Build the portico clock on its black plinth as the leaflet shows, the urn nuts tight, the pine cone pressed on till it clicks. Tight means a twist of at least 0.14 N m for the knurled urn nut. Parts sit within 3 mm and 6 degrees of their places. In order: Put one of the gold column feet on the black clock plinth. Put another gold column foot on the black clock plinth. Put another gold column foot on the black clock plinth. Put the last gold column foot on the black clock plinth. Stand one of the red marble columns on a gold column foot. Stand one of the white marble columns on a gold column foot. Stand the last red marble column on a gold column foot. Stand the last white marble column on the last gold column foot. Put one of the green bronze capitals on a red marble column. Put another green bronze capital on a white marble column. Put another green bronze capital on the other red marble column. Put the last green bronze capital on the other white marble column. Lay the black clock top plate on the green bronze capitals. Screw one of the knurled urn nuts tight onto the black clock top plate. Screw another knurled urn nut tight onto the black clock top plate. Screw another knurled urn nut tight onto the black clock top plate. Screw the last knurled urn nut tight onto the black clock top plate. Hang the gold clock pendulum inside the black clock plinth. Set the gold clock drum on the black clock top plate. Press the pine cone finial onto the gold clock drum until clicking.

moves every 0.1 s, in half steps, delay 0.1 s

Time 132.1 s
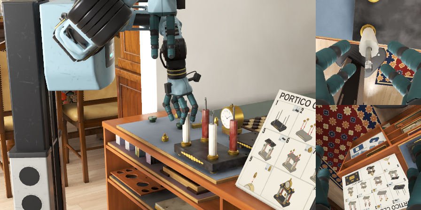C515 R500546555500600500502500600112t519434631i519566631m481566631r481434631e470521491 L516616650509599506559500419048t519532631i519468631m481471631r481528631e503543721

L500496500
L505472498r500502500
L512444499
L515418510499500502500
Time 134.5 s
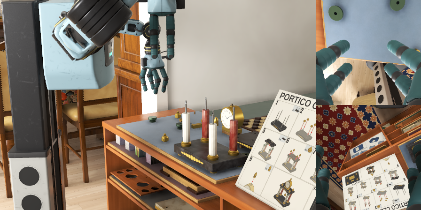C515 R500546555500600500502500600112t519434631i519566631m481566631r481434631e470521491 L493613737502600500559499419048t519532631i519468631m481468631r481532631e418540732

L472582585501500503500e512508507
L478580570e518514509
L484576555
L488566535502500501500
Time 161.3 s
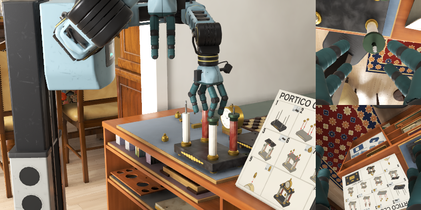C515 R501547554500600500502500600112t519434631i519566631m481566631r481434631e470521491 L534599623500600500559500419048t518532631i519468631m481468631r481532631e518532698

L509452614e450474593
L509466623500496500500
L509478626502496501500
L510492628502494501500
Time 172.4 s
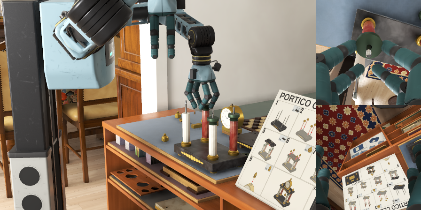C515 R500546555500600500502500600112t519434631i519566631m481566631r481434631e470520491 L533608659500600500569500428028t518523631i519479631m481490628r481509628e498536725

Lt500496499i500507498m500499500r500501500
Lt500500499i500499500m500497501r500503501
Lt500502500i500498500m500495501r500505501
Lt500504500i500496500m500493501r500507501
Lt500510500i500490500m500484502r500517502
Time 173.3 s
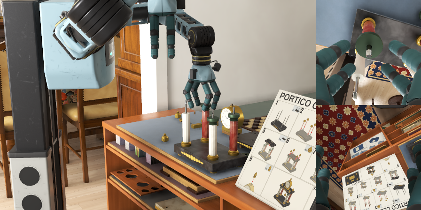C515 R500546555500600500502500600112t519434631i519566631m481566631r481434631e470520491 L533608659500600500569500428049t518533631i519468631m481471630r481529631e498536725

hold
L500484500
L500460500500502500500m500499500
L506440497500504500500
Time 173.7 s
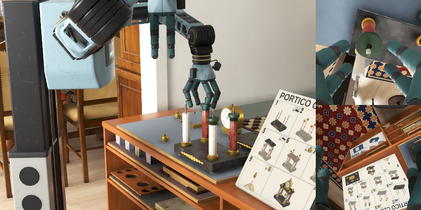C515 R501546555500600500502500600112t519434631i519566631m481566631r481434631e470520491 L533605659500600500569500427048t518532631i519468631m481469631r481531631e498535725

L518432492500506500500e507468492
L536442481500506500500e524474477
L556464471500508500500e540484460
L577490462500510500500e552492446
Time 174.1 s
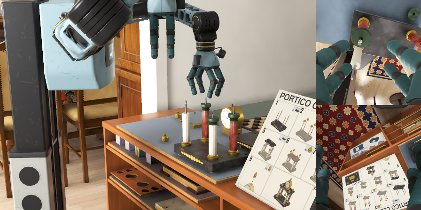C515 R500546555500600500502500600112t519434631i519566631m481566631r481434631e470520491 L539595656500600500566500425048t518532631i519468631m481468631r481531631e501531722

L590518455500512500500
L596538452500512500500
L594556453499514497500
L586572458499514497500
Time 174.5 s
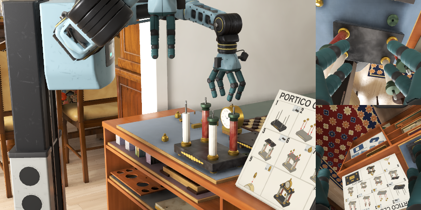C515 R501546555500600500502500600112t519434631i519566631m481566631r481434631e470521491 L556601648498600500560501420048t518532631i519468631m481468631r481531631e512533709

L575586463499516497500
L559596471499514497500
L544604478500514496500
L530602487500512496500
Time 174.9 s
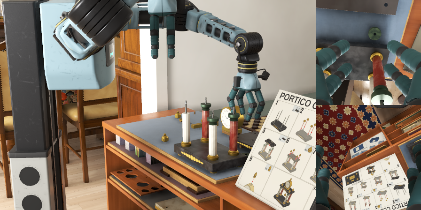C515 R501546555500600500502500600112t519434631i519566631m481566631r481434631e470521491 L567617642498600500553501415048t518532631i519468631m481468631r481531631e518542697

L517596493500510496500
L508582498
L503570499497504496500
L499550502499504497500
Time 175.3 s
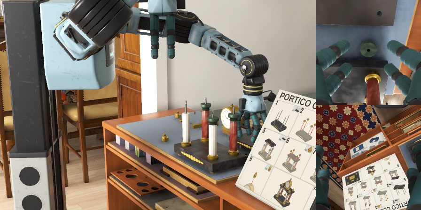C515 R500546555500600500502500600112t519434631i519566631m481566631r481434631e470521491 L570632641499600500549501413048t518532631i519468631m481468631r481531631e519550691

hold
L497510501
L497502501
hold
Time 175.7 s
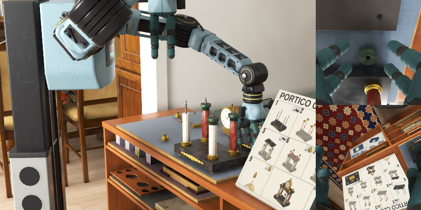C515 R500547555500600500502500600112t519434631i519566631m481566631r481434631e470521491 L570636641499600500548500412048t518532631i519468631m481468631r481531631e519551690

hold
hold
hold
L498498504
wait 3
L497514501498504499500
L497530501498508499500
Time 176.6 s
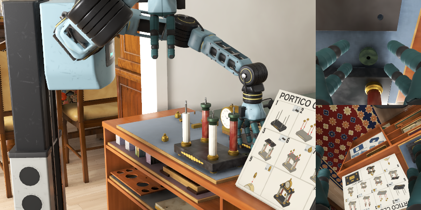C515 R500546555500600500502500600112t519434631i519566631m481566631r481434631e470521491 L570636641500600500547500412048t518532631i519468631m481468631r481531631e519552690

L497538501500508500500
L497534501
L497528501
L497522501
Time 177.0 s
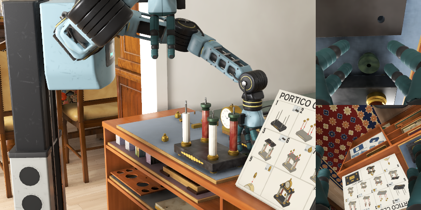C515 R501547555500600500502500600112t519434631i519566631m481566631r481434631e470521491 L570642641499600500544500410048t518532631i519468631m481468631r481531631e519555688

L497514501
hold
hold
hold
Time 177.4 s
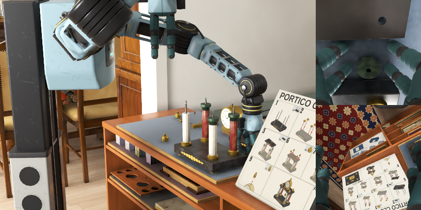C515 R500547555500600500502500600112t519434631i519566631m481566631r481434631e470521491 L570644641500600500544500410048t518532631i519468631m481468631r481531631e519556687

L499498502
L502498501
hold
L499498502
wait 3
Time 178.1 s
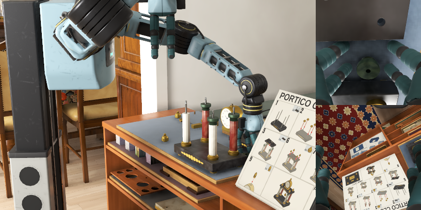C515 R500546555500600500502500600112t519434631i519566631m481566631r481434631e470521491 L570644641500600500544500410048t518532631i519468631m481468631r481531631e519556687

Lt500489500i500511500m500511500r500489501
Lt500492499i500513498m500513498r500488499
Lt500497500i500504500m500504500r500497500
Lt500495500i500505500m500505500r500496500
Lt500489497i500515495m500516495r500483495
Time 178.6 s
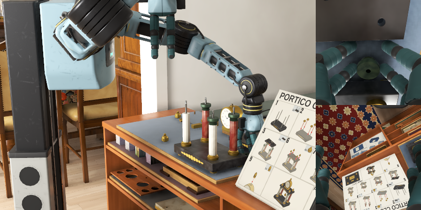C515 R501547555500600500502500600112t519434631i519566631m481566631r481434631e470521491 L570644641500600500544500410033t518525631i519476631m481476631r481525631e519556687

Lt500476491i500534484m500534484r500465484
Lt500473486i500540475m500542474r500457474
Lt500507503i500490504m500501500r500499500
Li500481508m500501501r500499501
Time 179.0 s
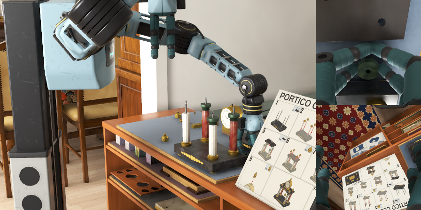C515 R501547555500600500502500600112t519434631i519566631m481566631r481434631e470521491 L570644641500600500544500410000t518509626i519498623m481479630r481521631e519556687

Lt500512505i500481508
L497486501t500506502
L497464501m500504500
L496436503r500496499
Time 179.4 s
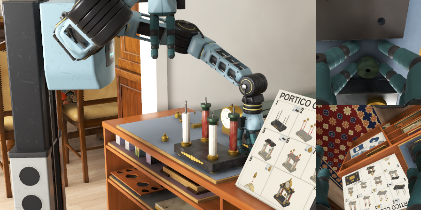C515 R501547555500600500502500600112t519434631i519566631m481566631r481434631e470521491 L570642641500600500544500410025t518521631i519480631m481477632r481523632e519555688

L495408504m500505499
L489388508r500495499
L483378511500498500500e494432545
L470378518m500505498r500494498
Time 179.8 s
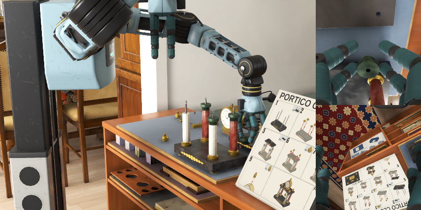C515 R501547555500600500502500600112t519434631i519566631m481566631r481434631e470521491 L569624642501600500544500410026t518521631i519479631m481477632r481523632e519545695

L454384525m500506498
L437394532499498502500
L420408539m500507498r500494498
L407424541501496503500r500493498
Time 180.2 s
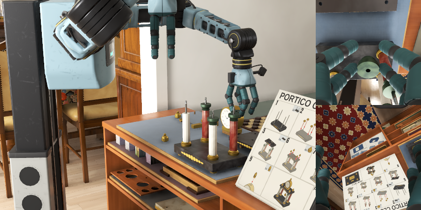C515 R501547555500600500502500600112t519434631i519566631m481566631r481434631e470520491 L560605647501600499545499411026t518521631i519479631m481478632r481523632e513535707

L396438541m500507498
L390452536
L388464531500498504500m500508498r500492498
L394476524e451486549
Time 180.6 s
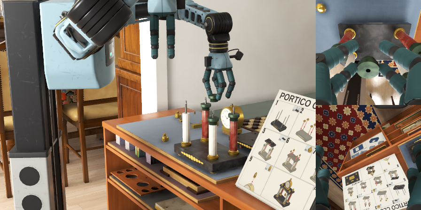C515 R500546555500600500502500600112t519434631i519566631m481566631r481434631e470520491 L541596653501600500547499412026t518521631i519479631m481478632r481522631e504532720

L405482517e459490537
L421490512m500509497r500491497
L438500505
L458504502
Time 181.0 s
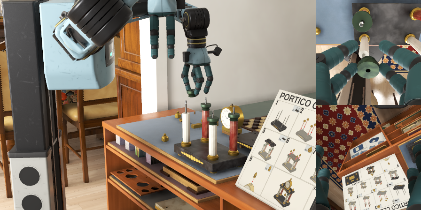C515 R500546555500600500502500600112t519434631i519566631m481566631r481434631e470521491 L527594655501600499547499412026t518521631i519479631m481478631r481522631e497531726

L477504501m500510497r500490497
hold
hold
hold
L496504500m500511497r500489497
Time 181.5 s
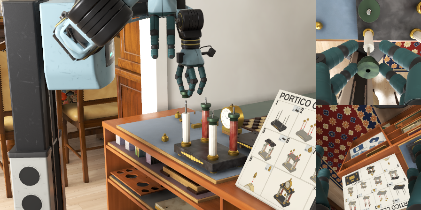C515 R501546555500600500502500600112t519434631i519566631m481566631r481434631e470521491 L524595656500600500547500412026t518521631i519479631m481478631r481522631e496531727

L496508500
L496510498
L498508499r500488497
L498508499m500512497
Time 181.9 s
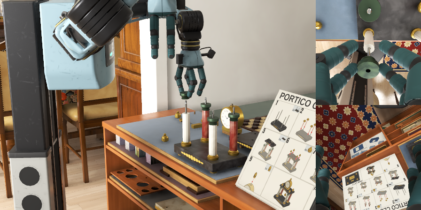C515 R500546555500600500502500600112t519434631i519566631m481566631r481434631e470521491 L524596655499600500547500412026t518521631i519479631m481478631r481522631e497532726

L497508501
L497510501r500488497
L497510501m500513496
Lr500487496
